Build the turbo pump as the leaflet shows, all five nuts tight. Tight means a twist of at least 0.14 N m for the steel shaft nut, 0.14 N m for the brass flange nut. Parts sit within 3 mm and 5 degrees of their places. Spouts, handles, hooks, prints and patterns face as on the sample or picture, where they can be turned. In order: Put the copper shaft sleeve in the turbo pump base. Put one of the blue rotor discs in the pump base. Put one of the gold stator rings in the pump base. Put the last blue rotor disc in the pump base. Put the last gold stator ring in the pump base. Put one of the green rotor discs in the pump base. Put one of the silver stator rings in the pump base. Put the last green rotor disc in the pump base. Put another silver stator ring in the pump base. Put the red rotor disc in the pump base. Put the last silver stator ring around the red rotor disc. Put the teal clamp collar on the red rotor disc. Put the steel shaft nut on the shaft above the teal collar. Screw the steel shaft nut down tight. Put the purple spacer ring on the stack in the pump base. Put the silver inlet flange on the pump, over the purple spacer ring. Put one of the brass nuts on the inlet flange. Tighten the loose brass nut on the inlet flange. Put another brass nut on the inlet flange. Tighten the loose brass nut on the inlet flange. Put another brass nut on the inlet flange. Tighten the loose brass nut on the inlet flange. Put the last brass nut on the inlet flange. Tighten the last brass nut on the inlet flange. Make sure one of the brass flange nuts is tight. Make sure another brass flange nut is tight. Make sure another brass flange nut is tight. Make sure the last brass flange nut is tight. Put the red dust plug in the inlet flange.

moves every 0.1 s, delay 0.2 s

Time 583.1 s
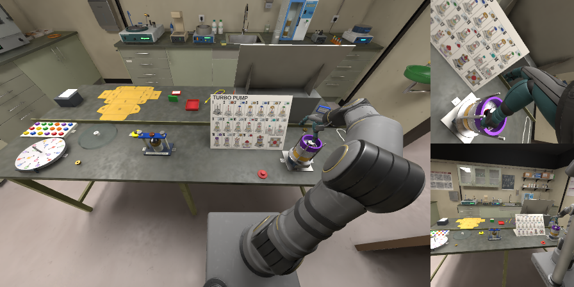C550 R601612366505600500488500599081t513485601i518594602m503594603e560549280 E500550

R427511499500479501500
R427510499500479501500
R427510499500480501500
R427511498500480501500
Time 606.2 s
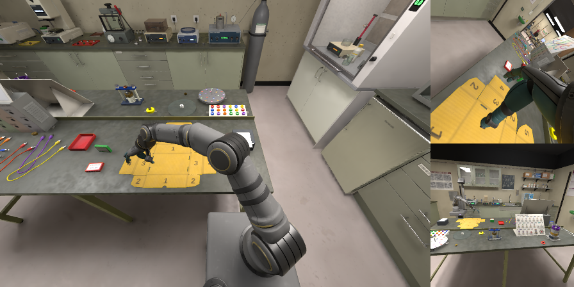C550 R417637342497600500400497502081t513485601i518594602m503594603e511571306 E500550

B500525500
B500528500
B500533500
B500537500
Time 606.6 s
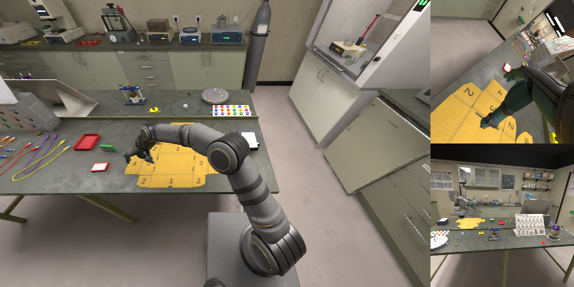C550 R417637342497600500400497502081t513485601i518594602m503594603e511571306 E500550

B500540500
B500543500
B500547499
B500551499
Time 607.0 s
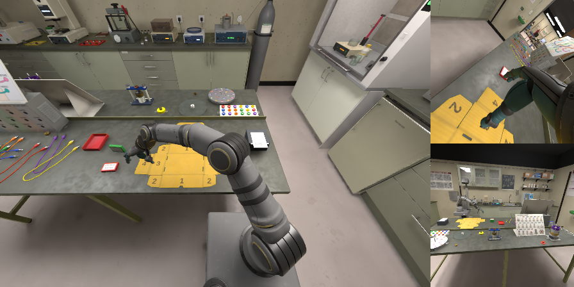C550 R417637342497600500400497502081t513485601i518594602m503594603e511571306 E500550

B501554500
B501556500
B500559500
B500562500
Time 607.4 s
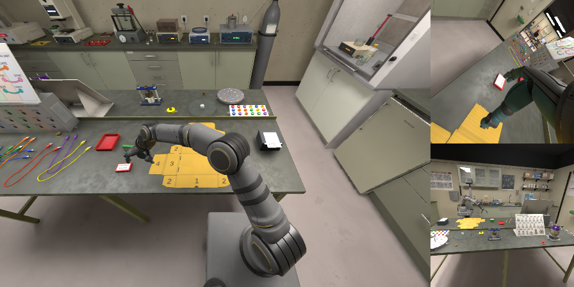C550 R417637342497600500400497502081t513485601i518594602m503594603e511571306 E500550

B500565500
B500568500
B500570500
B500572500
